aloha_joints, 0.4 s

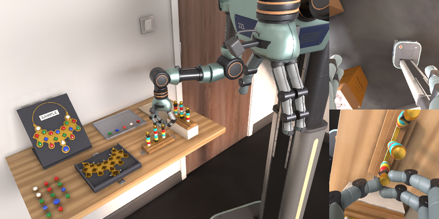R joints -6 1 103 1 -97 46, 383 -240 79, 0 0 -100, 70 -72 0, 1, tips 0 -11 130, 12 13 131, -12 0 128. L joints 16 99 128 -73 97 -52, 349 385 495, 0 0 -100, 0 -100 0, 126, tips 0 75 145, 12 -74 147, -12 -74 147. Torso joints 896. Base. Camera 630 745 739, -22 -84 -49, -95 29 -8
[0.281, 1.733, 2.242, -1.270, 1.693, -0.904, 1.00, 0.000, 0.075, 0.145, 0.012, -0.074, 0.147, -0.012, -0.074, 0.147, -0.109, 0.016, 1.805, 0.021, -1.694, 0.804, 0.01, 0.000, -0.011, 0.130, 0.012, 0.013, 0.131, -0.012, 0.000, 0.128, 0.896, 0.000, 0.000, 0.000]

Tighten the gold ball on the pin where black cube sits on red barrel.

[0.282, 1.733, 2.242, -1.269, 1.693, -0.904, 1.00, 0.000, 0.075, 0.145, 0.012, -0.074, 0.147, -0.012, -0.074, 0.147, -0.115, 0.011, 1.810, 0.015, -1.693, 0.916, 0.00, 0.000, -0.001, 0.124, 0.012, -0.001, 0.124, -0.012, -0.002, 0.127, 0.896, 0.000, 0.000, 0.000]
